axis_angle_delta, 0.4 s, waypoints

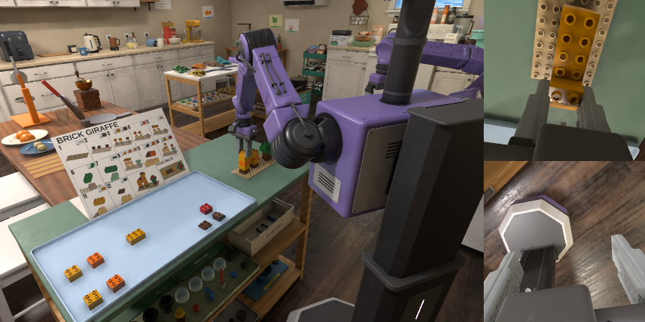R 353 -260 291, 0 0 -100, 0 -100 0, 94. L 543 203 99, 0 0 -100, -87 -49 0, 31. Base. Camera -465 564 618, 84 -29 -46, -34 -94 -2

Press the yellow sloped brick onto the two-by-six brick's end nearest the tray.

right position: 0.2 0.1 -0.1; rotation: -0.25 0.97 0.00 0.1
left position: 0.0 0.0 -0.1; gripper: 4.5
base: 0.0 0.0 0.0
